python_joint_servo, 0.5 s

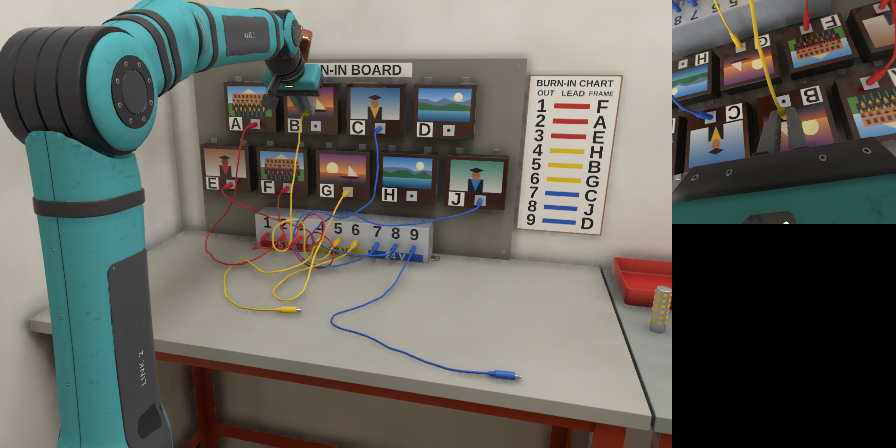R joints -11 -2 91 -3 44 4, 785 131 1139, 73 10 -68, -14 99 0, 11. Camera -325 -465 1277, 86 41 -30, 43 -90 -1
arm.servo_j([-0.190, -0.041, 1.590, -0.052, 0.763, 0.070])
arm.gripper.move(0.011)

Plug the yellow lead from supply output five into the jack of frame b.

arm.servo_j([-0.189, -0.031, 1.589, -0.054, 0.753, 0.069])
arm.gripper.move(0.000)
